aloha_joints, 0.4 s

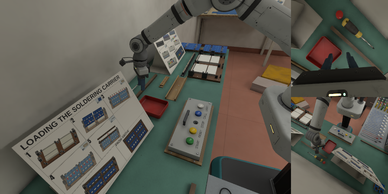R joints 3 54 72 2 53 -42, 733 -34 906, 3 3 -100, 61 -79 -1, 44. Torso joints 539. Base. Camera 451 613 1370, 30 -73 -61, -94 -33 -6
[0.060, 0.939, 1.254, 0.038, 0.922, -0.737, 0.40, 0.539, 0.000, 0.000, 0.000]

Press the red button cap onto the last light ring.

[0.023, 1.114, 0.910, 0.161, 0.983, -0.847, 0.40, 0.539, 0.000, 0.000, 0.000]
